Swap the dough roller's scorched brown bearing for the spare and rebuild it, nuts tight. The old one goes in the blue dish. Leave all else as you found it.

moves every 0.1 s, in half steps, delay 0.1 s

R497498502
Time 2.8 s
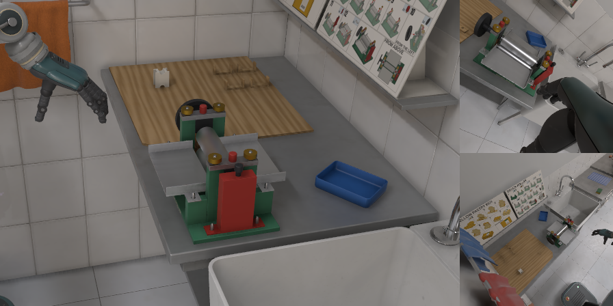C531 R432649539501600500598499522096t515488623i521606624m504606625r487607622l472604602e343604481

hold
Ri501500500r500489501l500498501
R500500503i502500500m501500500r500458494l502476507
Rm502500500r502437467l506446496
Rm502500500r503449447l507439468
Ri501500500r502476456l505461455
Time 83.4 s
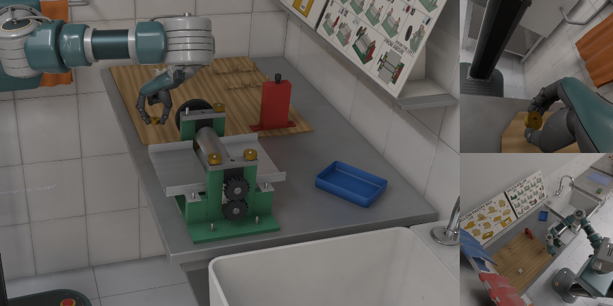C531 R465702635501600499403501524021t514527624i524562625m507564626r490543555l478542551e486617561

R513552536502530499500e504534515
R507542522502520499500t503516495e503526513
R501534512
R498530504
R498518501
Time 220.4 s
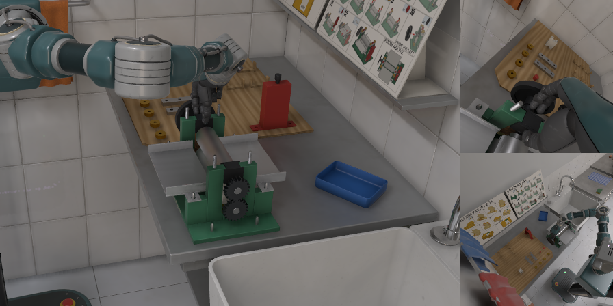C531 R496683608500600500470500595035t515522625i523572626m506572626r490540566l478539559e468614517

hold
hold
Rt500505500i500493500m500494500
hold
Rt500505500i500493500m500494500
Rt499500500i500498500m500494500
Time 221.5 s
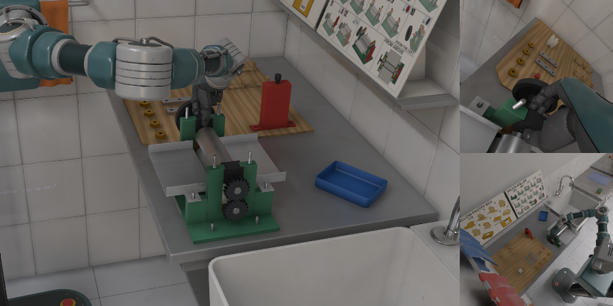C531 R496684608500600500470500595025t515526625i524565626m506566626r490540564l479540558e468615517

R497474502m500492497l500500498
R497460502r500500497l500500498
R496452501
R497450500r500501497l500501498e492480496
R497452500
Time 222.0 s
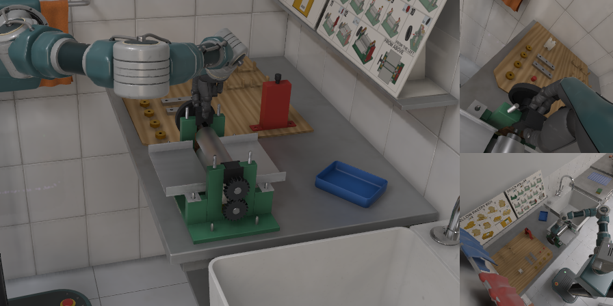C531 R496677608500600500470500595024t515526624i524565626m506566626r490540560l479540555e467613516

R498462501r500501497l500501498
hold
Rr500501498l500501498
hold
R497498502
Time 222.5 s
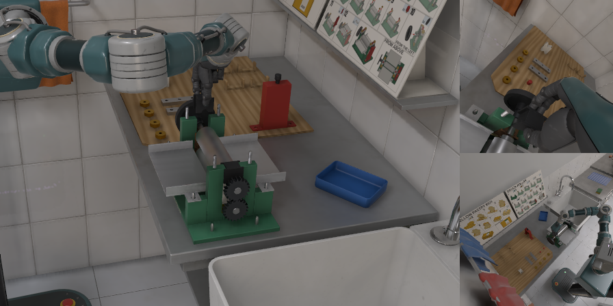C531 R496670608500600500470500595024t515526624i524565626m506566625r490542556l478541552e466610516

R498488507
R498472514
R501464534
R503468563
R508484588e540474571
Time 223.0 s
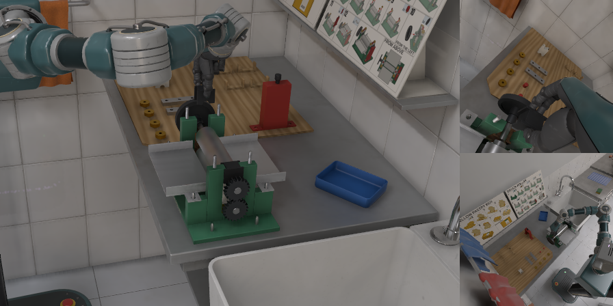C531 R497665612500600500470500595024t515526624i524565626m506566625r490542556l478542551e467608518

R510504601e545478587
R510526601
R508546592500500500500
R508562582
R507574578e533532578
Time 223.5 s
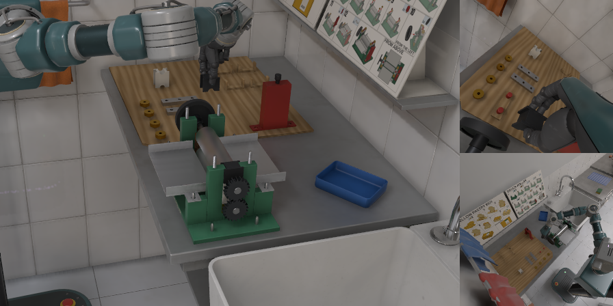C531 R500670637500600499470501595024t515526624i524565626m506566625r490542556l478542551e478605539

R506580574e530536581
R506582574
R506580574500500500500
R506580574
R506578569e510554578
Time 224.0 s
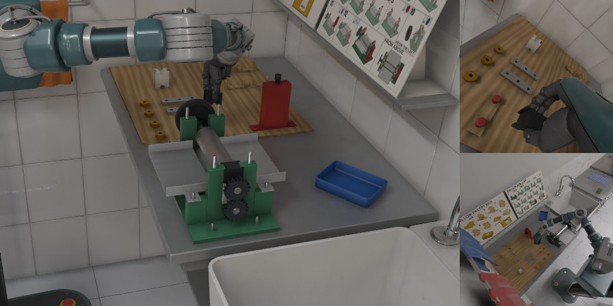C531 R503690656499600499470501595024t515526624i524565626m506566625r490542556l478542551e486615560

R505574565
R505562552
R502548532
R500534513
R498528504
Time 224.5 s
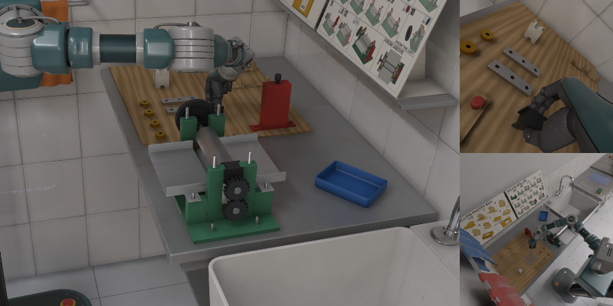C531 R504706669499600499470501595024t515526624i524565626m506566625r490542556l478542551e487628576

R497522502
hold
R497502500
R497500500499500498500
hold
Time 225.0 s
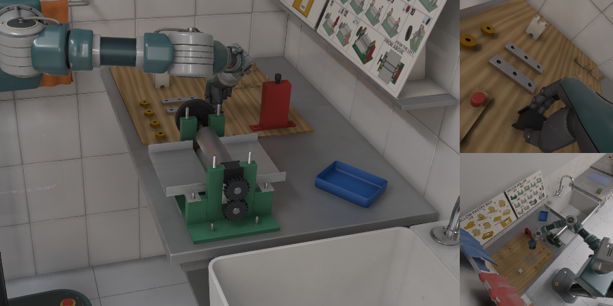C531 R504710669499600499470501595024t515526624i524565626m506566625r490542556l478542551e487631577

hold
Rt501509498i499495499m500496499r500501500
Rt500501500i500500501m500499500r500500499
Rt500499500i500501500m500501500r500499500
Rt500499500i500502500m500502500r500499500
Rt500498500i500502499m500502500
Rt500498500i500503500m500503500r500501500
Rt500496500i500505500m500504500r500499502l500499503
Rt500498500i500504500r500499506
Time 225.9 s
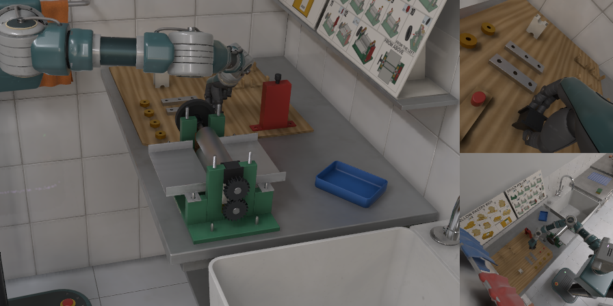C531 R504710669500600499470501595031t515523625i524569626m507569626r490542556l478542551e487631577

Rr500499505l501498506
Rt500501500
Rr499501504l500500503
Rl500500502
R497488500r500500502l500500502
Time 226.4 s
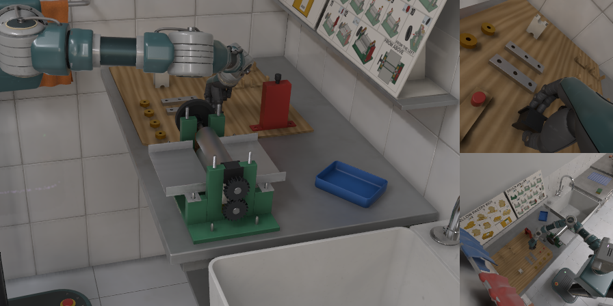C531 R504710669500600499470501595035t515522625i524572626m507572626r490541563l478540557e487631577

R497470500r500500502e502480499
R499448488e501462484
R500428467r500499501e502454463
R502418440r500499501e500452434
R505416418e495452415
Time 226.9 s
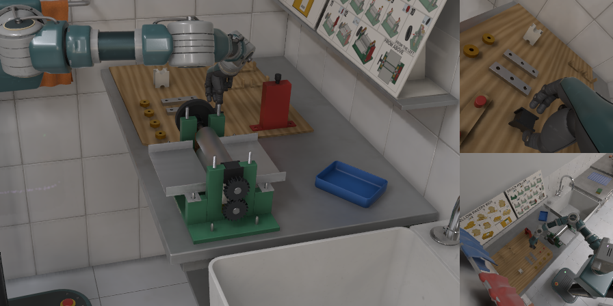C531 R505699664500600499470501595035t515522625i524572626m507572626r490540566l478540559e487624573

R506422404e488454406
R505422399e482460405
R505422399e475468403
R504422401500500500500e470472406
R506432397e464476409
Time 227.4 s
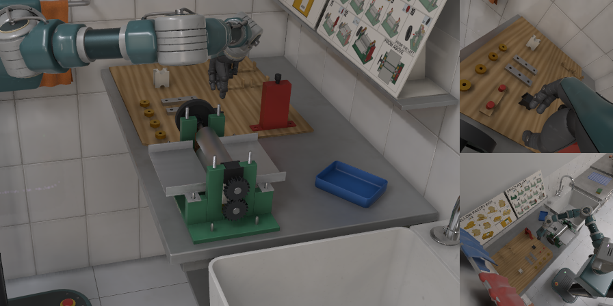C531 R507678639500600499470501595035t515522625i524572626m507572626r490540566l478540559e483612549

R507444388
R506458381
R508472377e454510412
R508486377e452514418
R507504375e452524426
